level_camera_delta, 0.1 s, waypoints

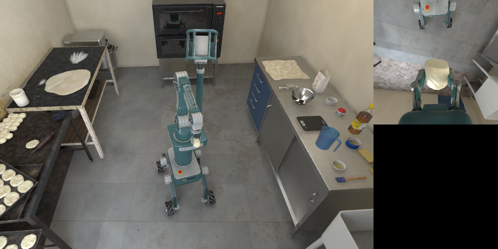R 57 1117 977, 0 100 -1, 96 0 27, 39. Base. Camera 1457, 0 70 71, 100 0 0

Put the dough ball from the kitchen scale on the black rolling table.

R500500499500500500499 B447456425
